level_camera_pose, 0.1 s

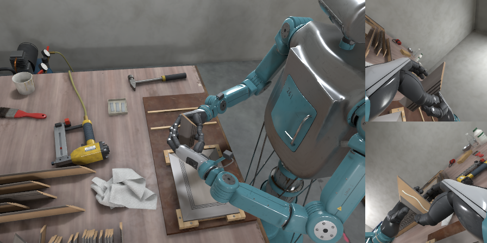R 74 755 700, -6 -1 -100, -100 0 6, 50, tips 15 15 124, 21 80 126, 4 81 126. L 71 719 685, -1 -1 100, 100 1 1, 62, tips 15 -8 125, 21 -85 126, 4 -86 125. Base. Camera 1784, 5 70 71, 100 -8 0
R518689425494499400400500506050t500500500i500500500m500500500 L518680421499499600600501501062t500500500i500500500m500500500 B500500500

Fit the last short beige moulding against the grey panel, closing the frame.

R518689425494499400400500506035t500509499i500494499m500496499 L518680421499499600600501501046t500490500i500510500m500511500
